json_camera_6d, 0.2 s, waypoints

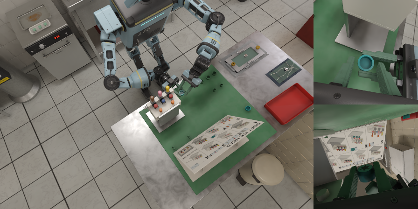R 155 -71 1192, 69 65 -31, 72 -66 23, 31. L 162 -84 1176, -43 72 55, -69 -65 31, 45. Base. Camera 1180, -6 -37 -93
{"right": {"position": [0.155, -0.071, 1.192], "rotation": [0.057, 0.378, 0.924, 0.718, -0.658, 0.225], "gripper": 0.031}, "left": {"position": [0.162, -0.084, 1.176], "rotation": [-0.582, 0.243, -0.776, -0.690, -0.653, 0.312], "gripper": 0.045}, "base": [0.000, 0.000, 0.000]}

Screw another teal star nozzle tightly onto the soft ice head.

{"right": {"position": [0.140, -0.066, 1.190], "rotation": [0.056, 0.378, 0.924, 0.781, -0.593, 0.195], "gripper": 0.001}, "left": {"position": [0.189, -0.124, 1.143], "rotation": [-0.582, 0.242, -0.776, -0.689, -0.654, 0.313], "gripper": 0.045}, "base": [0.000, 0.000, 0.001]}
